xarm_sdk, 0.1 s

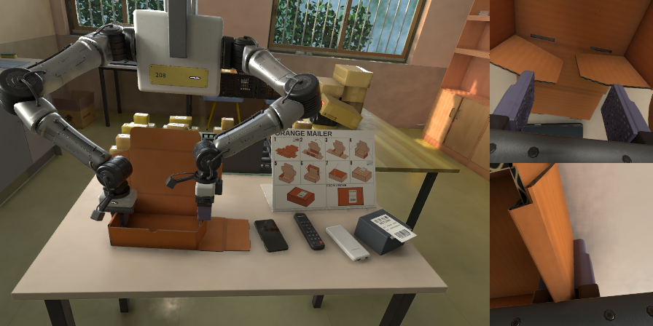R 462 -135 829, 0 0 -100, -5 -100 0, 9. L 471 121 895, 1 1 -100, -100 3 -1, 72. Base. Camera 1216 137 1436, -88 11 -45, 7 99 9
right.set_servo_cartesian([462.4, -134.7, 829.1, 179.9, -0.1, -2.8])
right.set_gripper_position(82)
left.set_servo_cartesian([471.3, 120.9, 895.1, -179.5, 0.4, -91.6])
left.set_gripper_position(654)
base.move(0.0, 0.0, 0.0)

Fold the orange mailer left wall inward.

right.set_servo_cartesian([459.5, -135.5, 824.0, 179.8, -0.1, -2.8])
right.set_gripper_position(0)
left.set_servo_cartesian([473.6, 143.8, 879.0, -180.1, 0.3, -92.8])
left.set_gripper_position(850)
base.move(0.1, -0.1, 0.0)
